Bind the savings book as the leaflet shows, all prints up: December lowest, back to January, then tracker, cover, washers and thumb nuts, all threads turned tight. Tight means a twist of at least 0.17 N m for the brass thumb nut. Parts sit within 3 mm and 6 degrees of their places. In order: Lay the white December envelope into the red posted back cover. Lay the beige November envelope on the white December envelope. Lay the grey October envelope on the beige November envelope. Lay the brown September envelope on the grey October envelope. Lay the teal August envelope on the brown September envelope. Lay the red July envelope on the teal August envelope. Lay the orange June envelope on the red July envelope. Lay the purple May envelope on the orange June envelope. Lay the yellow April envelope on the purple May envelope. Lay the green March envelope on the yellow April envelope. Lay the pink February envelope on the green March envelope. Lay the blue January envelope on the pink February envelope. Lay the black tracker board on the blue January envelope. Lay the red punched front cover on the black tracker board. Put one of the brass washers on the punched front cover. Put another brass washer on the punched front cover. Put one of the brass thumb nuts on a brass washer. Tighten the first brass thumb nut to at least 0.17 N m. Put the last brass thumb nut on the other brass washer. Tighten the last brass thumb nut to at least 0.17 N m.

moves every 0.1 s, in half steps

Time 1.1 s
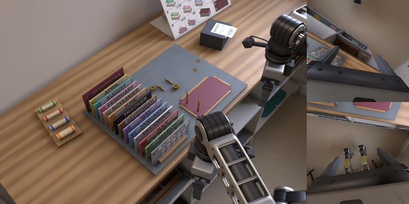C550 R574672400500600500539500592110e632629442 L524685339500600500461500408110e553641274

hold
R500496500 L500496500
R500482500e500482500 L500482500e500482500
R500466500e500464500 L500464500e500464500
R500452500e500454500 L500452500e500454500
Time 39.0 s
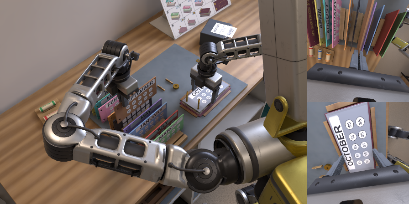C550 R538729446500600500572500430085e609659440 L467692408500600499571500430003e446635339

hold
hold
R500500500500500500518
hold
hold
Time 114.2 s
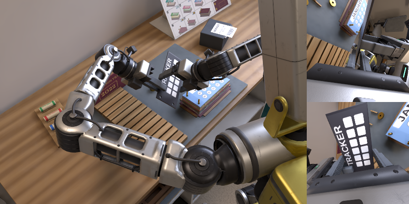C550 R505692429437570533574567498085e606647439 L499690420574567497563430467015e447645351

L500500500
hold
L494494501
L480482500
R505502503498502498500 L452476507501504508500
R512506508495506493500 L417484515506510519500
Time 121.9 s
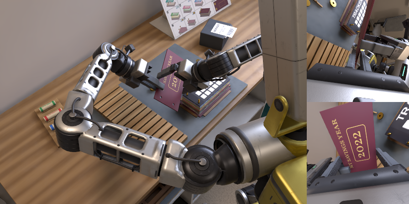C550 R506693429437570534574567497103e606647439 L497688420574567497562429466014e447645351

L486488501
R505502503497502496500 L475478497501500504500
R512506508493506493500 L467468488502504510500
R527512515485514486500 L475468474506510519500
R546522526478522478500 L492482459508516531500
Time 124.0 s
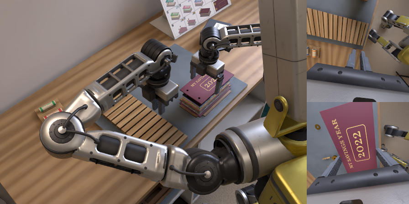C550 R538714446499600500572500430103e610652440 L495678390500600500571500430014e447629336

R500506500
R500514500
R500522500
R500524500
R500518500
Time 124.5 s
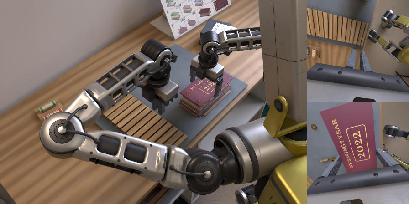C550 R538718446499600499572500430103e610655440 L495678390500600500571500430014e447629336

R500510500
hold
hold
hold
R500500500500500500510
hold
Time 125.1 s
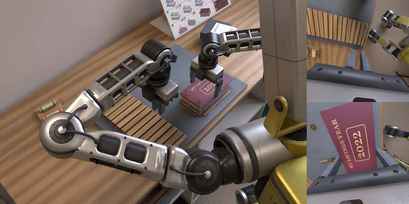C550 R538720446500600500572500430110e610655440 L495678390500600500571500430014e447629336

hold
hold
R500492500
R500476500
R516456501500504500500
R548440505500512500500
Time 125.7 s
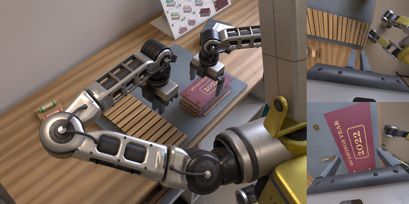C550 R540715446499600500571500429110e612653440 L495678390500600500571500430014e447629336

R579448510500520500500
R602470511500526500500
R616488513500528500500
R621492514498530500500
R621492514498532498500e613490471
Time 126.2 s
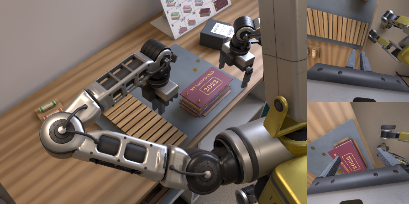C550 R567706449499600500552501415110e639649439 L495678390500600500571500430014e447629336

R620494512500532498500
R616494513500530498500 L500500500500500502500
R612494514500528498500 L500498500
R594494511500524498500
R566496506500518498500
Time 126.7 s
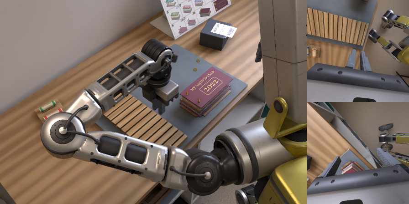C550 R597705452499600500528501404110e665649427 L495678390500600500571500430014e447630336

R535498504500510500500
R514500501
hold
hold
hold
B500500503
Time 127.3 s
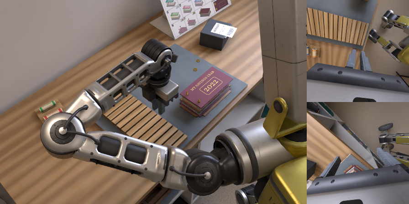C550 R602704453499600501523501403110e668649424 L495678390500600500571500430014e447630336

B500500513
B500500527
R498500500 B500500541
R496500501 L498500498 B500500553
B500500562
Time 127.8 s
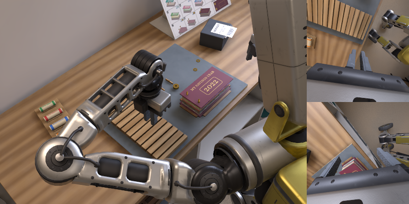C550 R584704456499600500537501407110e657649434 L488678378499600500580500441014e448630322

B500500568
B500500572
B500500574
B500500572
B500500566
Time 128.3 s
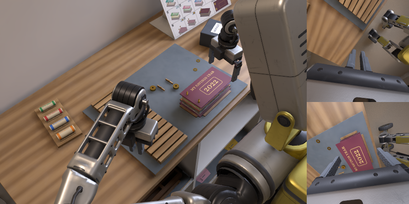C550 R552704454499600500560500420110e627649453 L480678354500600500593500464014e456630288

B500500559
B500500549
B500500537
B500500523
R502500502 B500500510
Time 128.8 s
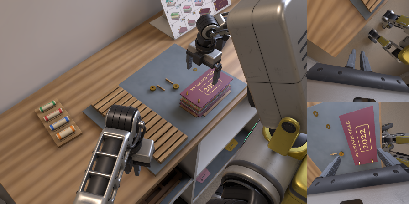C550 R535704450499600500571501430110e607649461 L478678340500600500598500478014e465630270

L500500502
hold
hold
hold
R500502520500500500460
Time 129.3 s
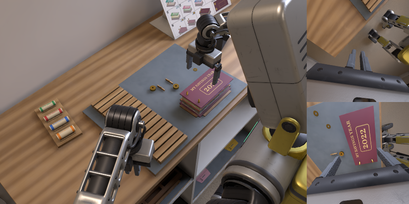C550 R535704450499600500571501430109e607649461 L478678340499600500598501478014e465630270

R499504547500500500460
R497506582500500500460
R498506610500500500460
R497510625500500498500
R497516623
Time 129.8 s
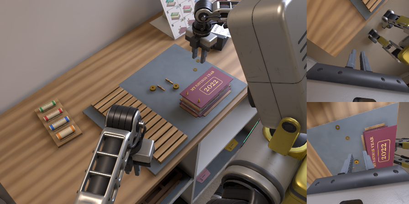C550 R534706476500600499571499430030e606651461 L478678340499600500598501478014e465630269

R497538592
R499562557
R499578527
R500582508
R500570500e496518499
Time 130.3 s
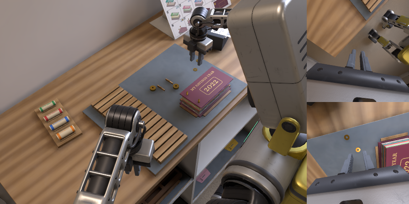C550 R534724487500600499571499430030e601657461 L478678340499600500598501478014e465630269

R500552500e496510499
R500528498
hold
hold
hold
R498508500
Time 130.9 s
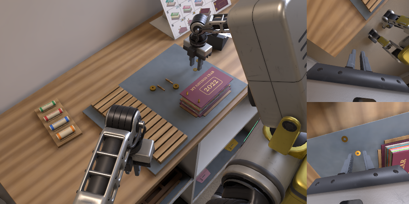C550 R534729487500600500571500430030e600658461 L478678340499600500598500478014e465629269

R498516498
R498520498
R498516498
R500508500
hold
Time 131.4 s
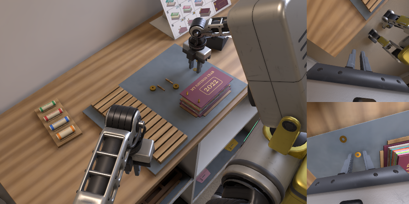C550 R534733487500600500571500430030e599660461 L478678340499600500598500478014e465629269

hold
hold
R500500500500500500482
hold
hold
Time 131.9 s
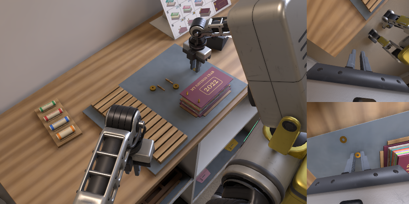C550 R534733487500600500571500430017e599660461 L478678340499600500598501478014e465629269

hold
hold
R500500500500500500493
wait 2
R500482500
R500460500
R500426500
R499402494
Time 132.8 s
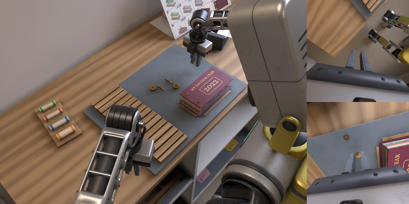C550 R534722487500600500571500430017e600657461 L478678340499600500598500478014e465629269

R493398471
R485414440
R477446411
R471474389e490486500
R469486380e480486500
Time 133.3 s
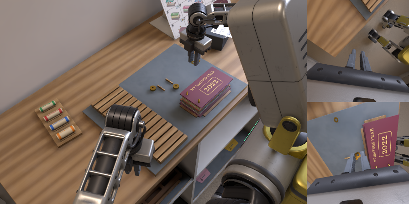C550 R528705465500600500571500430017e601650461 L478678340499600500598500478014e465629269

R469488380e469488500
R470488384e461492499
R474492393e457492498
R482508428e467498498
R491522463
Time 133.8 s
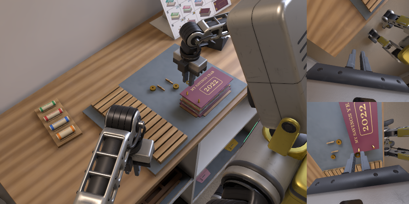C550 R522705440500600500571500430017e591648461 L478678340499600500598501478014e465630269

R496520489
hold
R500500500
hold
R500502500
R500514500
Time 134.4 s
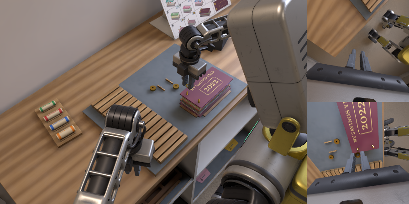C550 R522707439500600500571500430017e590649461 L478678340499600500598500478014e465630269

R500528500
R498534500
R498534500
R500530498
R500524500
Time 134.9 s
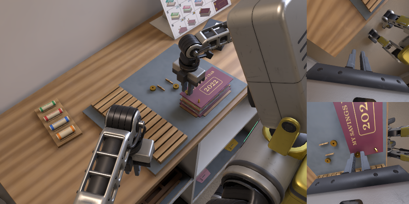C550 R521715439500600500571500430017e590652461 L478678340499600500598500478014e465630269

R500520500
R500516500
R500510500
hold
hold
hold
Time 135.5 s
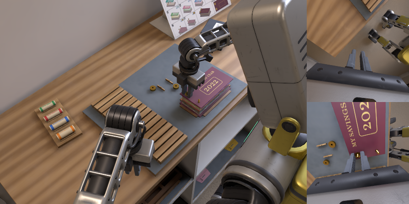C550 R521718439500600500571500430017e590654461 L478678340499600500598500478014e465630269

R500500500500500500513
hold
hold
hold
R500490500
R500472502
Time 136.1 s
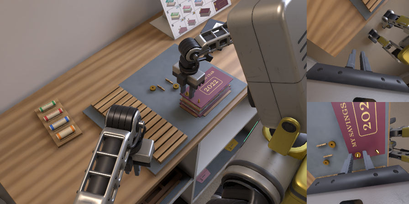C550 R521718439500600500571500430030e590654461 L478678340499600500598500478014e465630269

R506458519
R514450552
R522458585
R530480606
R532494616
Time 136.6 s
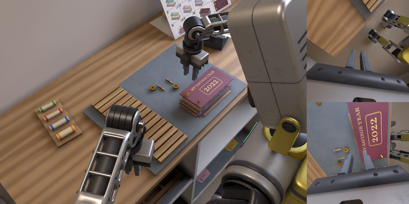C550 R526707455500600500571500430030e598651461 L478678340499600500598500478014e465630269

R533498620e528494499
R533498620
R532498618
R532504616
R531508612
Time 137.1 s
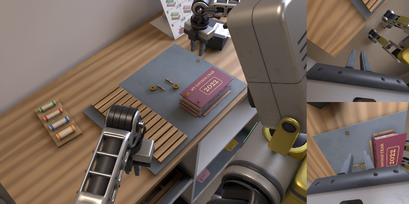C550 R535707488500600499571500430030e602651461 L478678340499600500598501478014e466630269

R523526589
R512552553
R504570524
R501578508
R500572502
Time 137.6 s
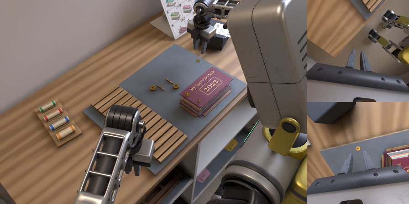C550 R539721501500600499571500430030e598656461 L478678340499600500598501478014e465630269

R500556500
R498534498
R498514498
R500504500
hold
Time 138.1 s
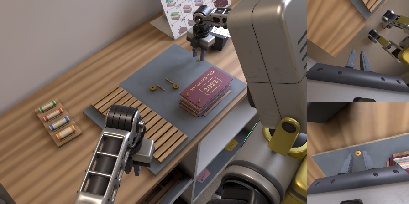C550 R539729501500600500571500430030e597660461 L478678340499600500598501478014e466630269

hold
R500508498500502500500
R498516498
R498518498
R500516500
